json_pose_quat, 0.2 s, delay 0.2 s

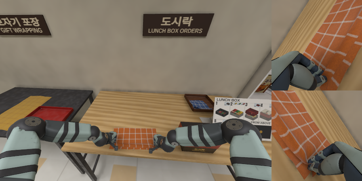R 501 -110 14, -3 1 -100, 99 16 -3, 0, tips 13 34 105, 20 41 105, 4 39 106, -10 38 102. L 501 183 12, -5 1 -100, -98 18 5, 0, tips 13 -28 104, 17 -39 104, 4 -37 105, -11 -38 102. Base. Camera 140 6 698, 83 5 -55, 7 -100 0
{"right": {"position": [0.501, -0.110, 0.014], "rotation": [0.012, -0.646, -0.763, 0.006], "gripper": 0.000, "thumb": [0.013, 0.034, 0.105], "index": [0.020, 0.041, 0.105], "middle": [0.004, 0.039, 0.106], "ring": [-0.010, 0.038, 0.102]}, "left": {"position": [0.501, 0.183, 0.012], "rotation": [0.013, 0.639, -0.769, -0.020], "gripper": 0.000, "thumb": [0.013, -0.028, 0.104], "index": [0.017, -0.039, 0.104], "middle": [0.004, -0.037, 0.105], "ring": [-0.011, -0.038, 0.102]}, "base": [0.000, 0.000, 0.000]}

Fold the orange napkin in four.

{"right": {"position": [0.500, -0.102, 0.009], "rotation": [0.014, -0.646, -0.763, 0.010], "thumb": [0.014, 0.052, 0.099], "index": [0.017, 0.032, 0.101], "middle": [0.004, 0.034, 0.103]}, "left": {"position": [0.502, 0.191, 0.011], "rotation": [0.014, 0.639, -0.769, -0.020], "thumb": [0.014, -0.042, 0.099], "index": [0.017, -0.032, 0.102], "middle": [0.004, -0.033, 0.103]}}
